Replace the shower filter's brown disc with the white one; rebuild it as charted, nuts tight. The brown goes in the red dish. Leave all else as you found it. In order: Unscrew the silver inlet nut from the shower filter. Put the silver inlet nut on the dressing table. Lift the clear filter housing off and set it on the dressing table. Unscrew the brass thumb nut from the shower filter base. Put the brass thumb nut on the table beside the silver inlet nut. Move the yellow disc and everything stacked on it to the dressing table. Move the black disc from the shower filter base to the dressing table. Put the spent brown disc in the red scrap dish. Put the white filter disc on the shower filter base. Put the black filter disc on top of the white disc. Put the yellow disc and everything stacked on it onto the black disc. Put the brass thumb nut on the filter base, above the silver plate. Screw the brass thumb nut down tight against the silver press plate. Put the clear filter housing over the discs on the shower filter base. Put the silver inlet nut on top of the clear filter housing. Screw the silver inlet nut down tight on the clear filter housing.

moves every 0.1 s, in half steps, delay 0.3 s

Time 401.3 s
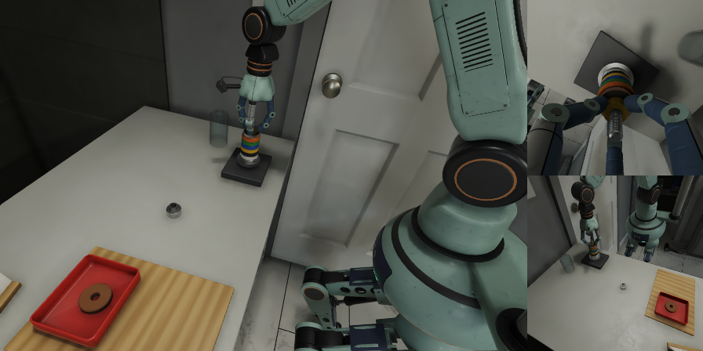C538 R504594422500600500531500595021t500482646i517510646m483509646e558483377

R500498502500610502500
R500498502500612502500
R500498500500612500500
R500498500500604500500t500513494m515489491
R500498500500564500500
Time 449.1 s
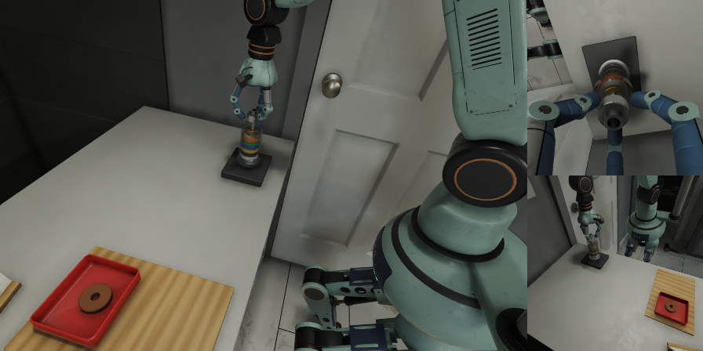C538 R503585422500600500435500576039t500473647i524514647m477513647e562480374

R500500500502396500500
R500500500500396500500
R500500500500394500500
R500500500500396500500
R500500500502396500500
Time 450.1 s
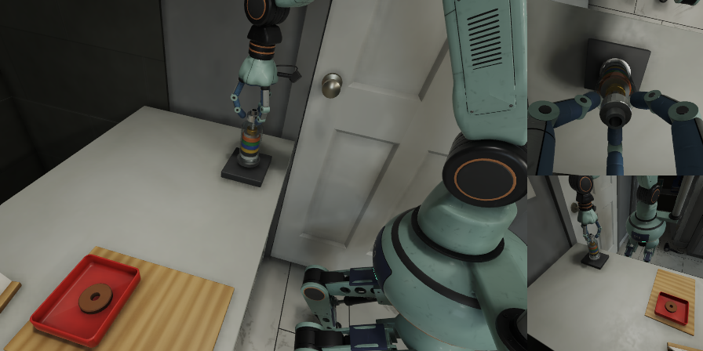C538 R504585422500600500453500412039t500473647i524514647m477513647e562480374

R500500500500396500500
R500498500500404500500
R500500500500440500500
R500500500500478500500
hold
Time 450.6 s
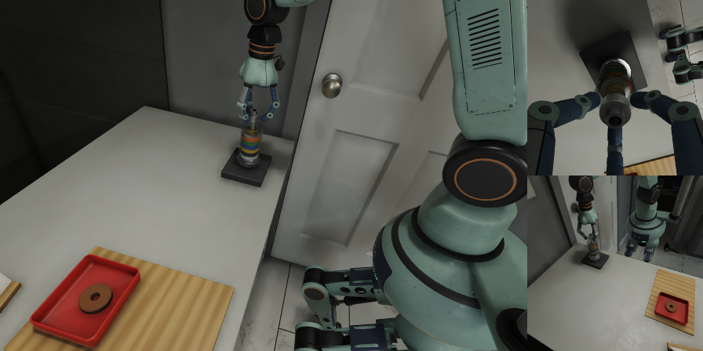C538 R504585422500600500547500412039t500473647i524514647m477513647e562480374

hold
R500500500500502500500t500505500i495497500m504498500
R500500500500504500500
R500500500500508500500t500505500i495497500m504498500
R500500500500510500500t500505500i495497500m505497500
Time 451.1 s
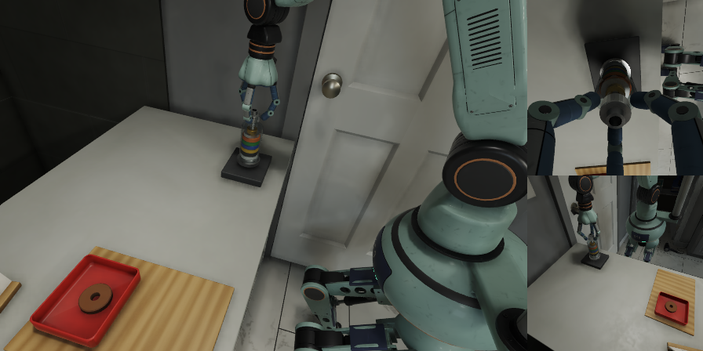C538 R504585422500600500562500421038t500473647i524514647m477513647e562480374

R500500500500520500500t500501499i498499499m501499499
R500500500500534500500t500506497i492495496m507496496
R500500500500552500500t500511495i486492492m513493493
R500500500500570500500t500514494i482491491m516491492
R502500500500588500500
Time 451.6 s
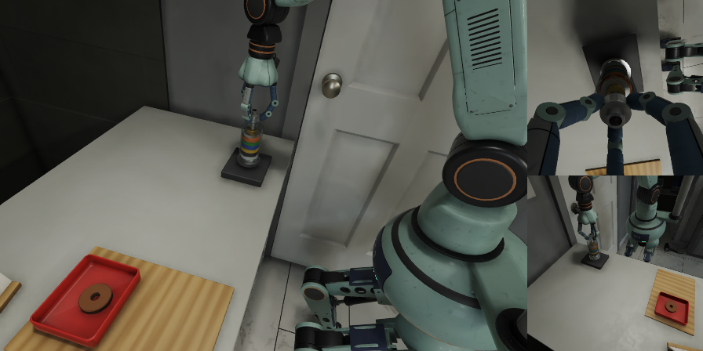C538 R504585422500600500551500414029t500477647i520511647m480511647e562480374

R502500500500602500500
R500498498498610500500
R500498498498612500500i483491491
R500500498500612500500
R500498498500610500500
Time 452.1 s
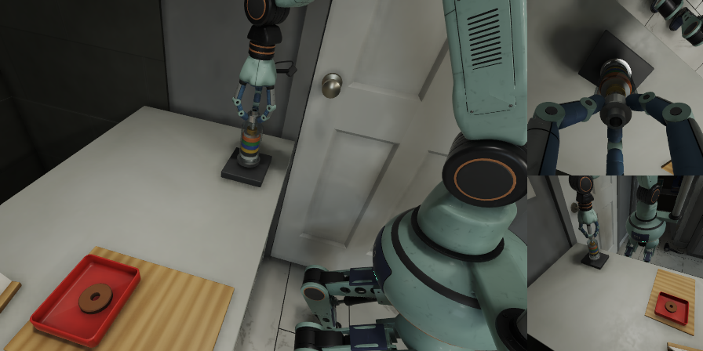C538 R504585422500600500477500403027t500479646i519511647m482510646e562480374

R500498498498612500500
R500500500498612500500
R500498498498612500500
R500498498500612500500
R498500500500612500500
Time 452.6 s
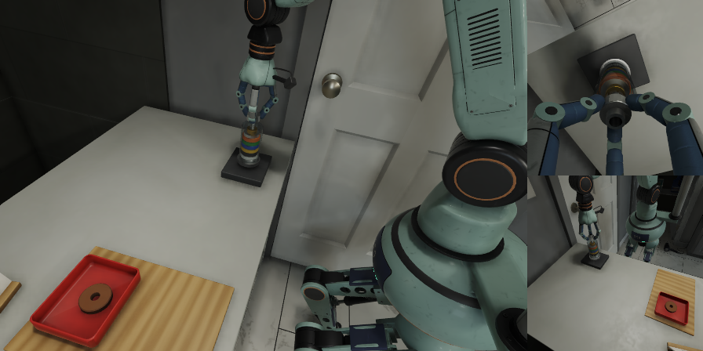C538 R504585422500600500404500471027t500479646i519511646m481510646e562480374

R498498500500612500500
R500498500498612500500
R500500500500612502500
R498500500500612500500
R498498500500610500500
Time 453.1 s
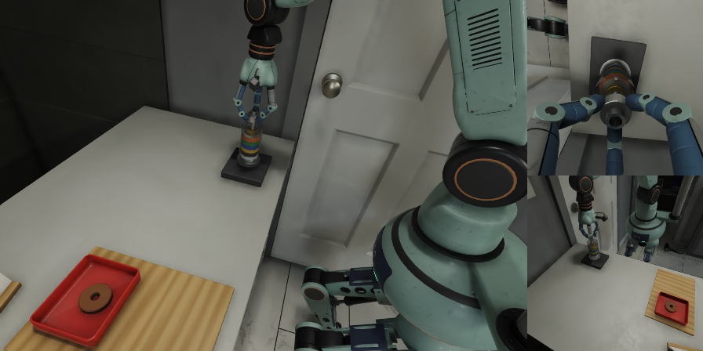C538 R504585422500600500427500568027t500479646i519511646m481510646e562480374

R498498500500610500500
R500498500500612502500
R500498500500612502500
R500498502500612500500
R500498502498612500500
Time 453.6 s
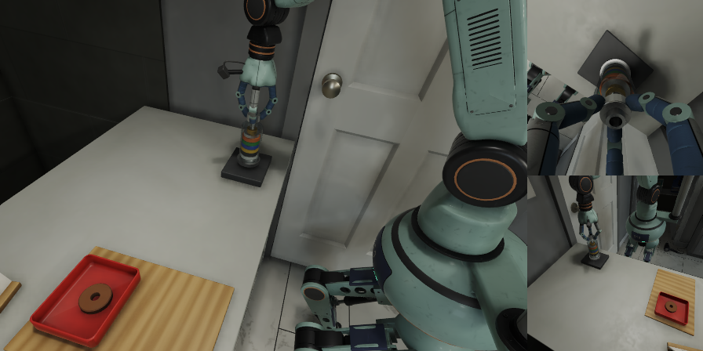C538 R504585422500600500521500598027t500479646i519511646m481510646e562480374

R500498500500612500500m516493493
R500500500500612500500
R500500500500612500500
R500498502500610500500
R500498502500604500500
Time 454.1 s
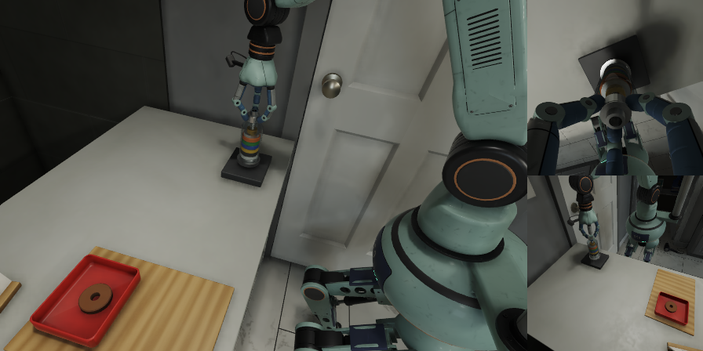C538 R504585422500600500595500531027t500479646i519511646m482510646e562480374

R502500500500566500500
R502498500500524500500
hold
R502498500500500500500
Rt500509496i487493494m512495495
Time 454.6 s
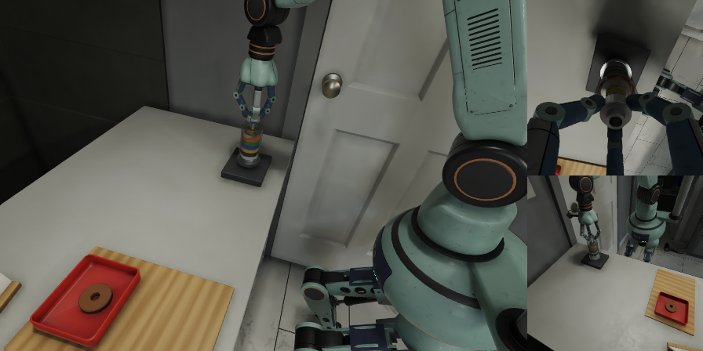C538 R504585422500600500588500453026t500479646i519511646m482510646e562480374

R502498500500498500500t500503499i495497499m504498499
R502498500500494500500t500499500i501501500m499501500
R502500500500486500500t500497500i503502500m497502500
R500500500500474500500t500496500i504502500m497503500
R500500500500452500500i503502500
R500500500500432500500
R500500500500416500500m499501500
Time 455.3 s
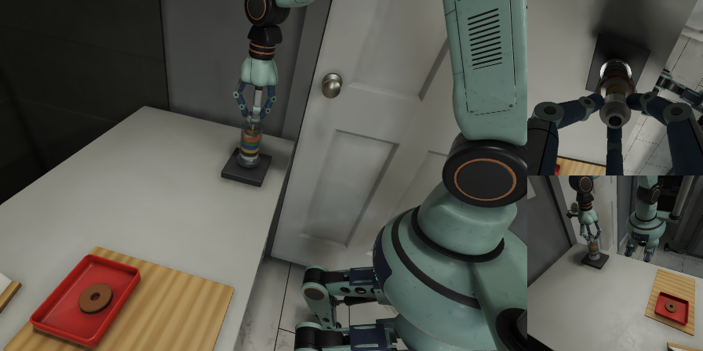C538 R504585422500600500590500457031t500476647i520512647m479511647e562480374

R500500500500404500500t500499500i501500500
R500500500502396500500m499500500
R500500500502394500500m499500500
R500500500500396500500
R500500500500396500500
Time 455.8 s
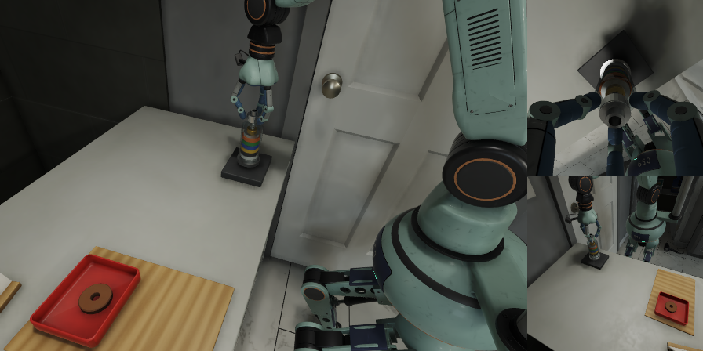C538 R504585422500600500598500521037t500473647i523514647m477514647e562480374

R500500500500396500500
R500500500500396500500
R500500500500396500500
R500500500500396500500
R500500500500396500500
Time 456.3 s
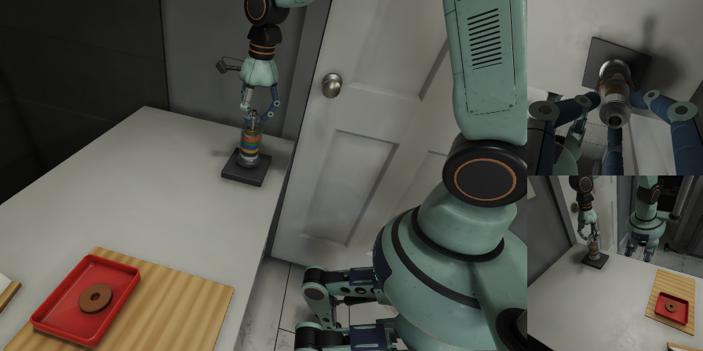C538 R504585422500600500536500593038t500473647i524513647m476514647e562480374

R500500500500394500500
R500500500500394500500
R500500500500396500500
R500500500500396500500
R500500500500396500500
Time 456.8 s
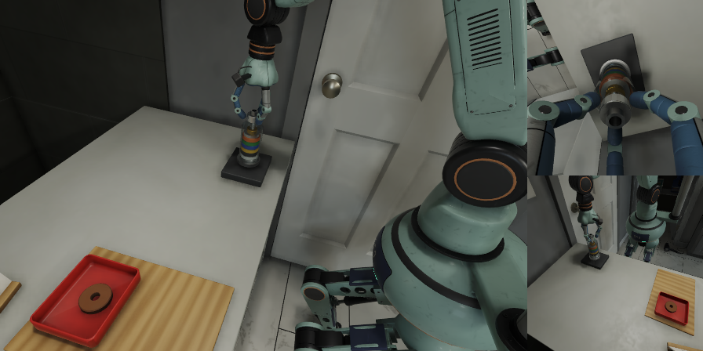C538 R504585422500600500443500582038t500473647i524513647m476514647e562480374

R500500500502396502500
R500500500502396502500
R500500500500396500500
R500500500500396498500
R500500500502394500500
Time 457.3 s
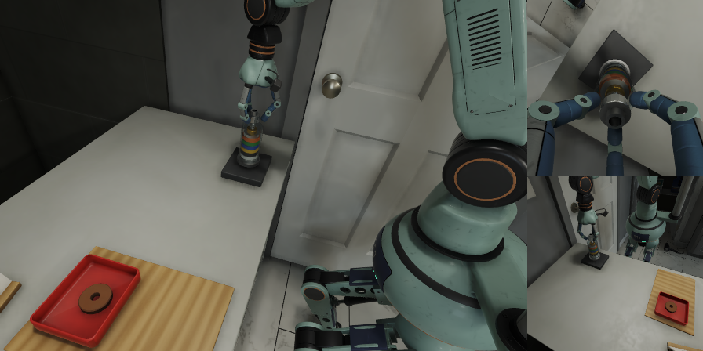C538 R504585422500600500400500499038t500473647i524513647m476514647e562480374

R500500500502396500500
R500500500500396500500
R500500500500396500500
R500500500500394500500
R500500500502396500500
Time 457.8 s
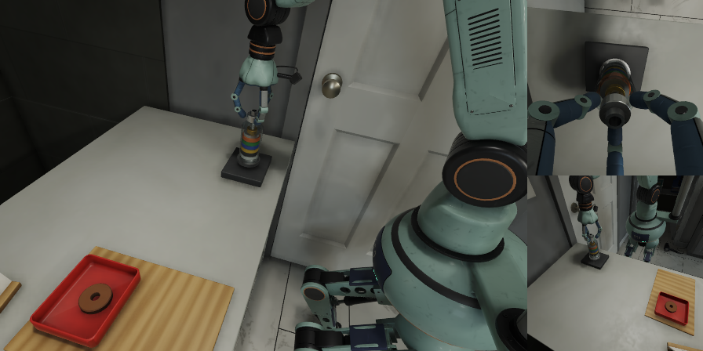C538 R504585422500600500444500417038t500473647i524513647m476514647e562480374

R500500500502396500500
R500500500500402500500
R500500500500440500500
R500500500500476500500
hold
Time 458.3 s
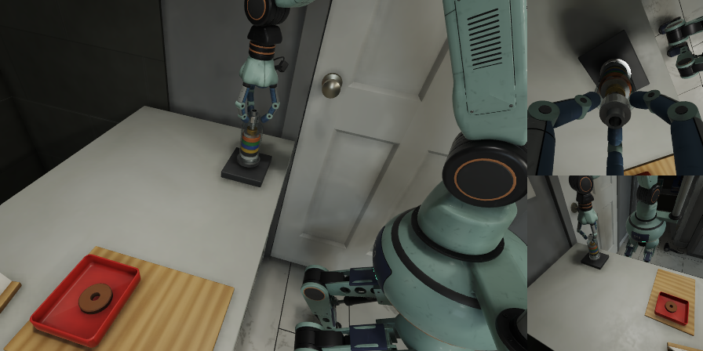C538 R504585422500600500538500408038t500473647i524513647m476514647e562480374

hold
R500500500500504500500t500505500i495497500m504498500
R500500500500506500500
R500500500500506500500t500505500i495497500m504498500
R500500500500510500500t500505500i499499499m505497500
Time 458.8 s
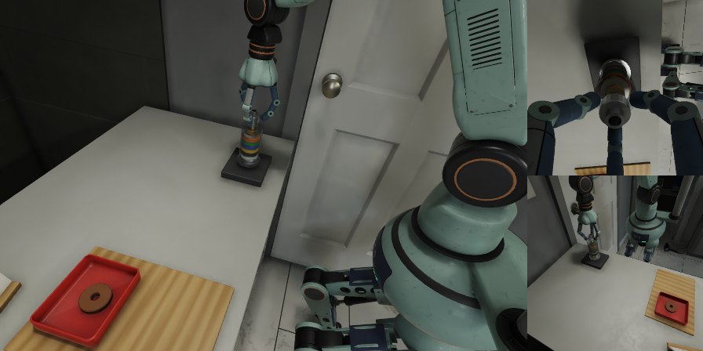C538 R504585422500600500562500421038t500473647i524513647m476514647e562480374

R500500500500522500500t500501500
R500500500500534500500t500503499i495497498m503498499
R500500500500552500500t500508496i488494495m508494495
R500502502500570500500t500511495i486493494m511492493
R500500500500588500500m510492494
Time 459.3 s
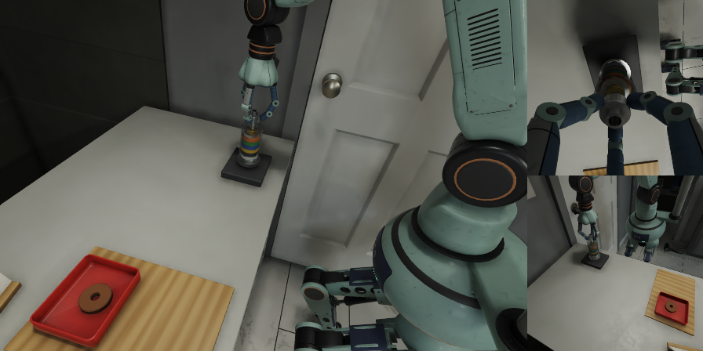C538 R504585422500600500553500415030t500478647i521511647m481512647e562480374

R500500500500604500500i488493495
R500500500498610500500i487492495m511491495
R500500500498612500500t500511495i486491493m512490493
R500500500500610500500t500513494i485491492m514489492
R500500500500612500500i484490492m515488492
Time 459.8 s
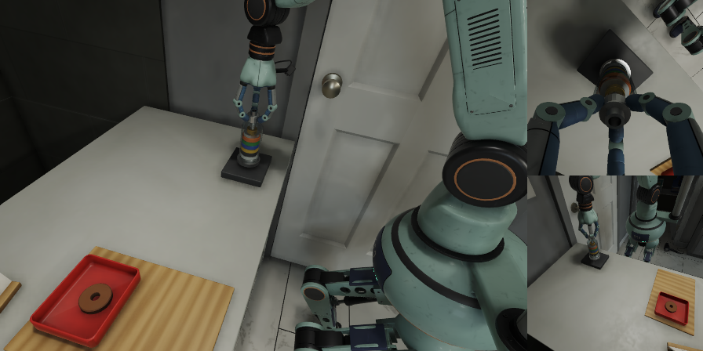C538 R504585422500600500486500401027t500479646i518511646m482512646e562480374

R500500502500612500500
R500500502498612500500
R500500500498612500500
R502500500500612500500
R502500500500612500500
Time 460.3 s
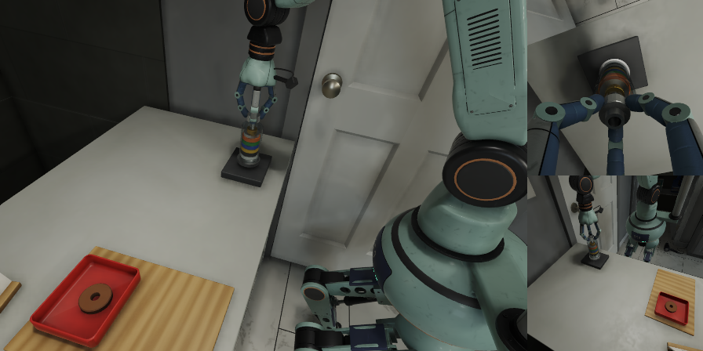C538 R504585422500600500408500461026t500479646i518511646m482511646e562480374

R500500500500612500500
R500500500498612500500
R500500500498612500500
R500500500500612500500
R500500498500612500500
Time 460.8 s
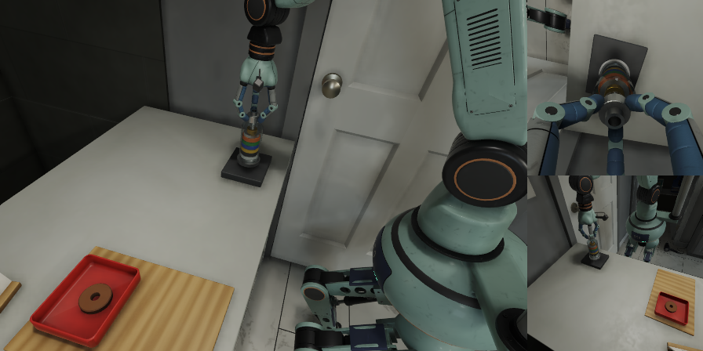C538 R504585422500600500420500560026t500478646i518511646m482511646e562480374

R500500498500610500500
R500500500498612500500t500514494i485490492m514488491
R500500500498612500500
R500500498500612500500
R500500498500610500500
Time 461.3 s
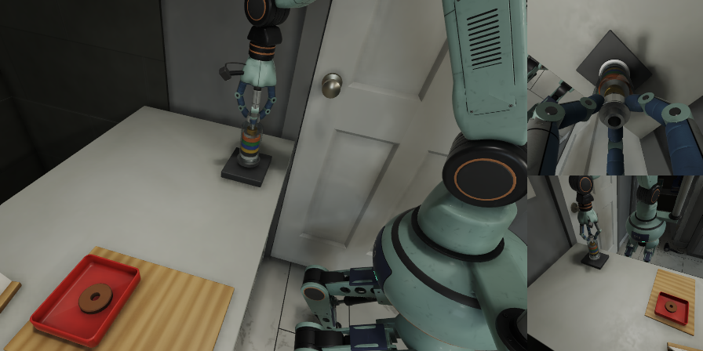C538 R504585422500600500511500599026t500478646i518511646m482511646e562480374

R498500500500612500500
R498500500498612500500
R498500500498612500500
R498500500500612500500
R498500500500604500500i486489493m514487492
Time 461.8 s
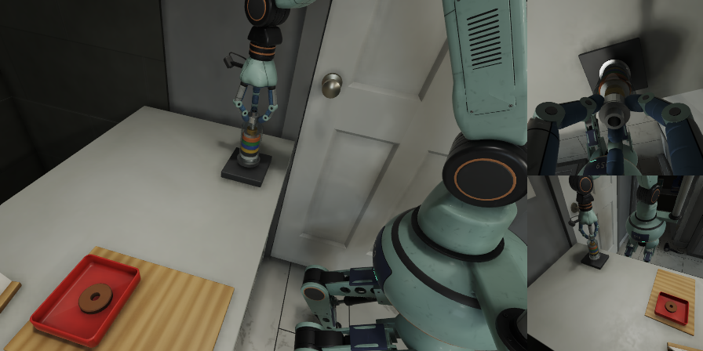C538 R504586422500600500591500541026t500478646i518511646m482511646e562480374

R498498500500566500500
R498498500500524500500
hold
hold
Rt500510496i489492495m511490494
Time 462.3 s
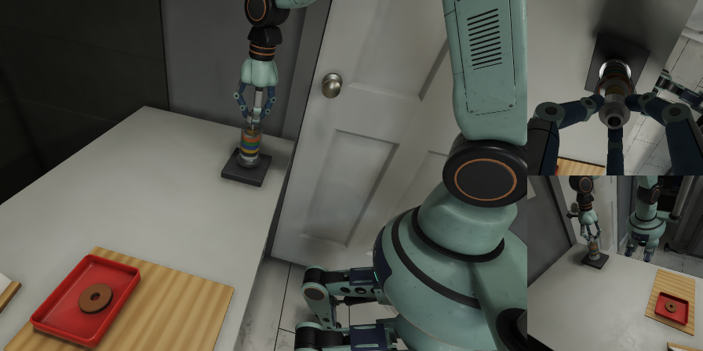C538 R504586422500600500589500454026t500478646i518510646m482511646e562480374

R498500502500494500500t500504499i496497499m504497499
R498500502500484500500t500499500i501500500m499501500
R498500500500472500500t500497500i503501500m497501500
R500500500500452502500t500495500i504501500m496502500
R500500500500432502500m497502500
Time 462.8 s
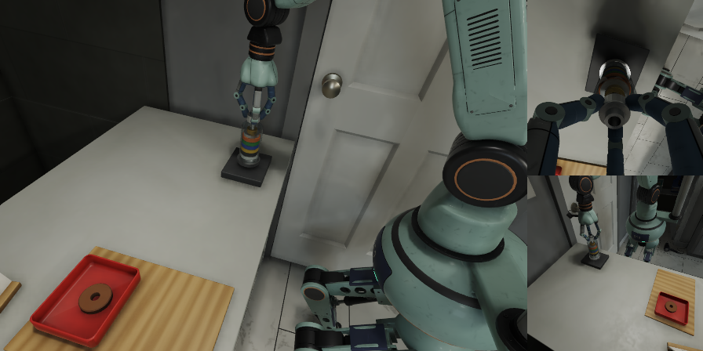C538 R504585422500600500589500454028t500478647i518511647m481511647e562480374

R500500500500414500500t500498500
R500500500500402500500i502501500
R500500500500398500500
R500500500502394500500m499500500
R500500500502394500500t500499500
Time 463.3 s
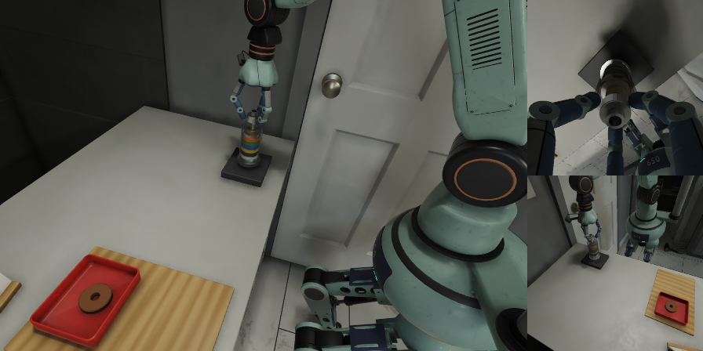C538 R504585422500600500599500512037t500473647i522513647m477514647e562480374

R500500500500396500500
R500500500500396500500
R500500502500396500500
R500500500500396500500
R500500500500396500500
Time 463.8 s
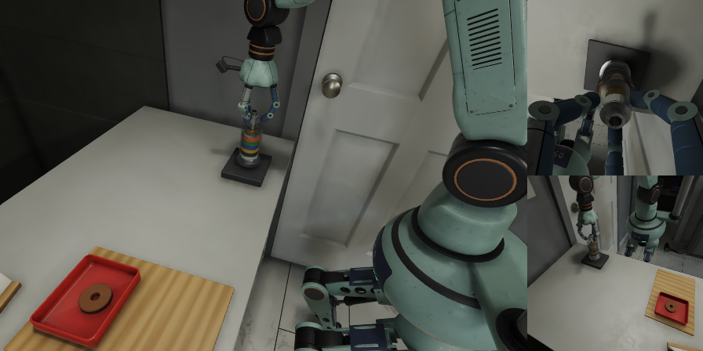C538 R504585422500600500546500589039t500472647i524513647m476514647e562480374

R500500500500396500500
R500500500500394500500
R500500500500394500500
R500500500500396500500
R500500500502396500500
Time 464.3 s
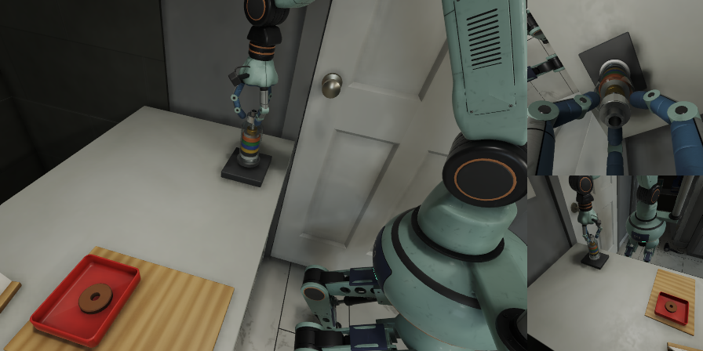C538 R504585422500600500452500588039t500472647i524513647m476514647e562480374

R500500500502394500500
R500500500500396500500
R500500500500394500500
R500500500500396500500
R500500500500396500500
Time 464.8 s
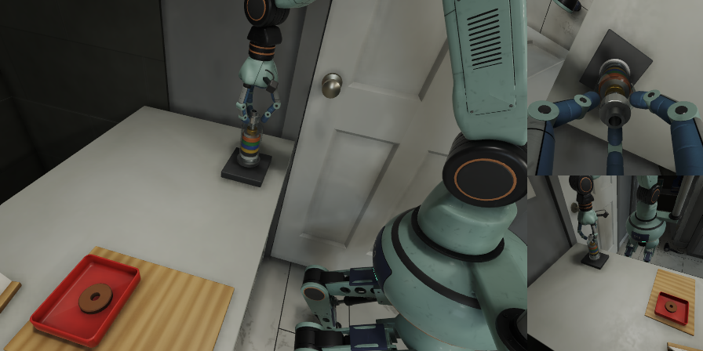C538 R504585422500600500400500508039t500472647i524513647m476514647e562480374

R500500500500396500500
R500500500502394500500
R500500500502396500500
R500500500500394500500
R500500500500396500500
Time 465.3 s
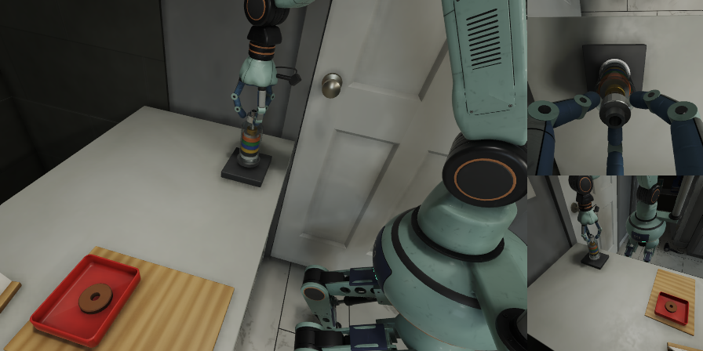C538 R504585422500600500437500422039t500472647i524514647m476514647e562480374

R500500500500396500500
R500500500502394500500
R500500500502402500500
R500500500500440500500
R500500500500476500500
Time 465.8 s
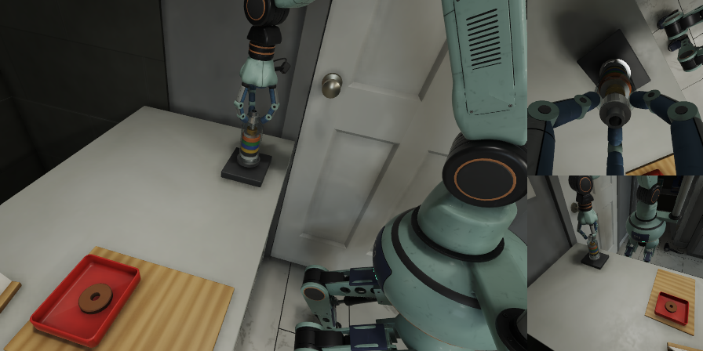C538 R504585422500600500529500404039t500472647i524514647m476514647e562480374

hold
hold
R500500500500504500500t500505500i494497500m505497500
R500500500500506500500
R500500500500506500500t500505500
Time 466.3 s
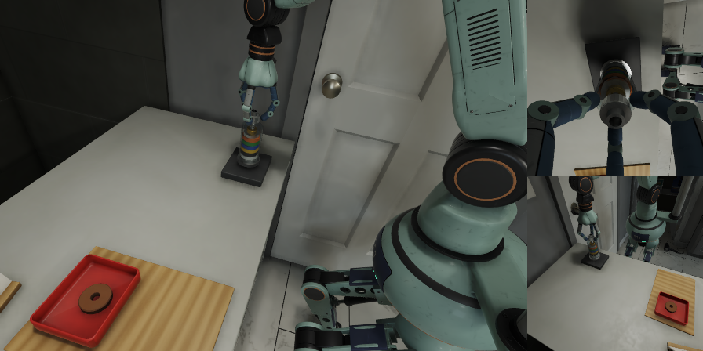C538 R504585422500600500562500422039t500472647i524514647m476514647e562480374

R500500500500510500500t500505500i498499499m505497500
R500500500500522500500t500502499i495497498m503498499
R500500500498534500500t500507497i489494495m509494496
R500500500498552500500t500509495i485493493m512492493
R500500500500570500500t500509496
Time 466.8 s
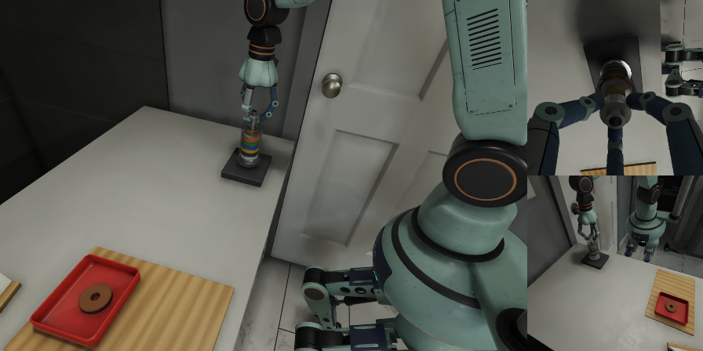C538 R504585422500600500556500417029t500477647i520511647m481512647e562480374

R500500500500588500500i486495494
R500500500500604500500
R500498500500610500500i485495494m512492494
R498498500500610500500t500510496i483494493m514491493
R498500500500612500500t500511496i482493492m515490492
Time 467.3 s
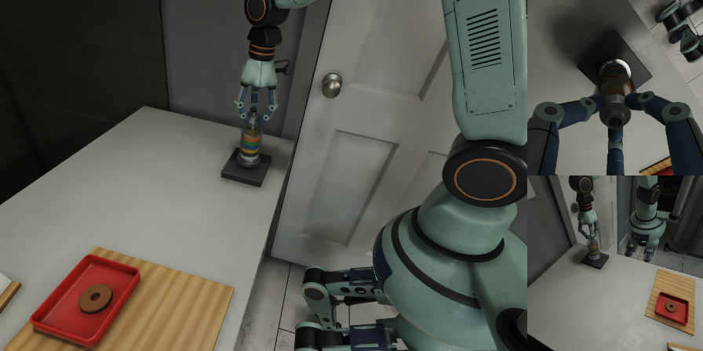C538 R504586422500600500497500400027t500479646i519510647m482511646e562480374

R500500500500612500500t500512495i481493491m516490491
R500498500498612500500
R500498500498612500500
R500500500500612500500
R500500500500612500500
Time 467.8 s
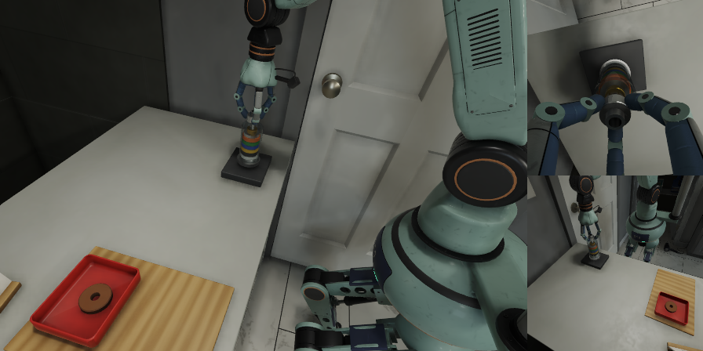C538 R504586422500600500412500452026t500479646i519510647m481511646e562480374

R500498500500612500500
R500498502500612500500
R500498500500612500500
R500498500500612500500i481494491m516489491
R500500500498612500500
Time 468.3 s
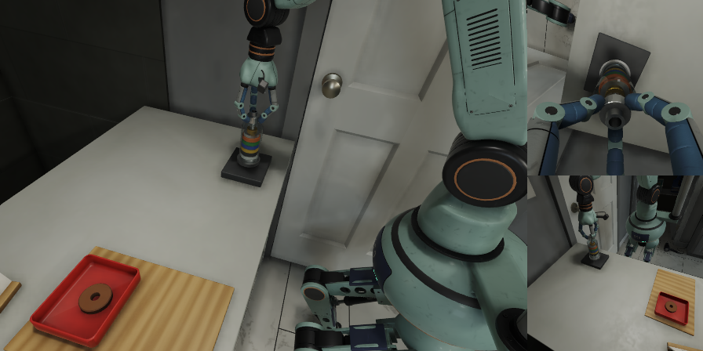C538 R504586422500600500414500551026t500479646i519510647m481511646e562480374

R502498500498612502500
R502498500500612500500
R502500500500612500500
R502498500500612500500
R502498500500612500500
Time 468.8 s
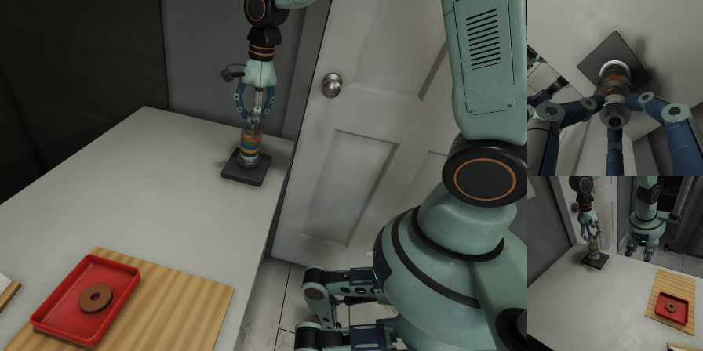C538 R504586422500600500500500600026t500479646i519510647m481511646e562480374

R502500498500610500500
R502498498498612500500
R500498498498612500500
R500500498500612500500i481495491
R500498498500610500500
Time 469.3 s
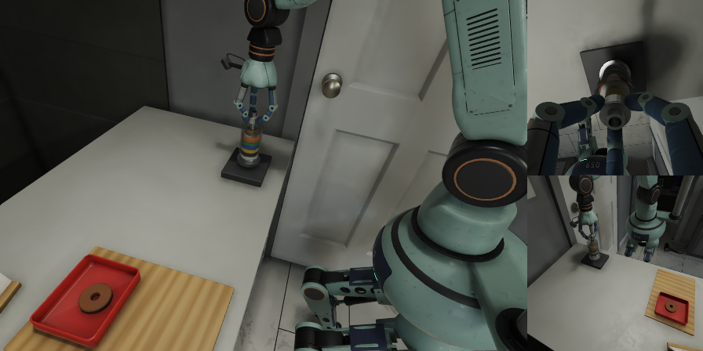C538 R504586422499600500586500550026t500479646i519510647m481511646e562480374

R500498498498604500500
R500500498498568500500
hold
R500498498
hold
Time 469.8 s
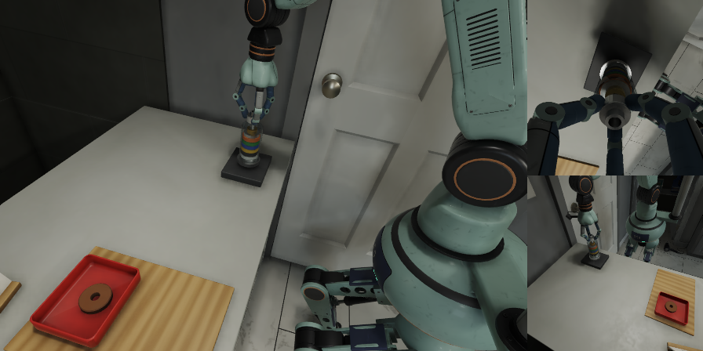C538 R504586422499600500590500456026t500479646i518510647m481510646e562480374

Rt500509496i486495494m513493494
R500498498500498500500t500503499i495499498m505497498
R500498498500494500500t500499500i501501500m499500500
R500500498500484500500t500497500i503502500m497501500
R500500498500472500500t500496500i504502500m496502500
R500500498500452500500
R500500500500432500500
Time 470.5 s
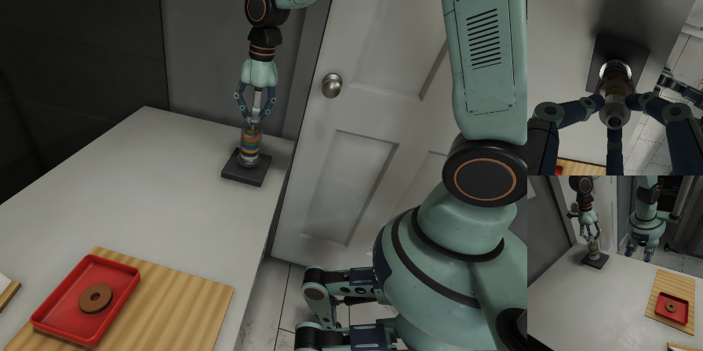C538 R504586422500600500589500454029t500477647i519511647m480511647e562480374

R500500500502414500500i502501500m499501500
R500500500502398500500t500499500i501501500m500501500
R500500500500392500500
R500500500500392500500m500501500
R500500500500390500500
